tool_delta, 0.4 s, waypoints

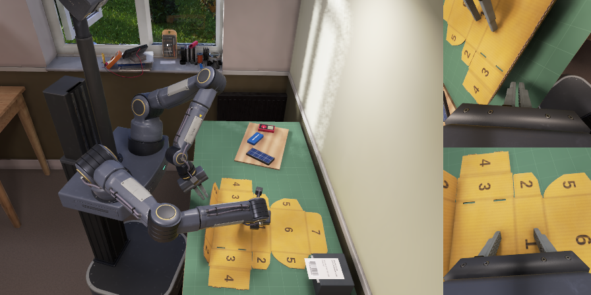R 148 1060 874, 4 86 51, 100 0 -8, 70. L -49 1025 973, 45 89 -5, -83 40 -39, 6. Base. Camera 1078, 1 62 78, 100 -2 0

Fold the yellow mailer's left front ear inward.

R496498508500500500501 L456487513496505472502 B500500500
